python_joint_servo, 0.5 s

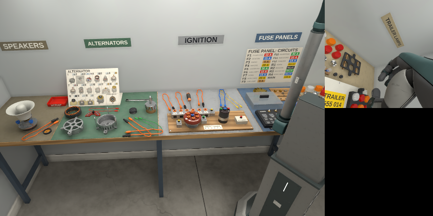R joints -4 12 93 27 -31, 667 39 1315, 28 -29 -92, 88 47 12, 10, tips 17 29 106, 18 65 107, 6 44 74. Torso joints 745. Base. Camera -1165 -212 1895, 47 66 -58, 81 -59 -2
arm.servo_j([-0.071, 0.203, 1.628, 0.464, -0.533])
arm.gripper.move(0.010)
arm.move_thumb(0.017, 0.029, 0.106)
arm.move_index(0.018, 0.065, 0.107)
arm.move_middle(0.006, 0.044, 0.074)
torso.move(0.745)
base.move(0.000, 0.000, 0.000)

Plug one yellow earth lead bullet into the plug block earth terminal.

arm.servo_j([-0.299, 0.300, 1.711, 0.246, -0.622])
arm.move_thumb(0.017, 0.028, 0.105)
arm.move_index(0.017, 0.065, 0.107)
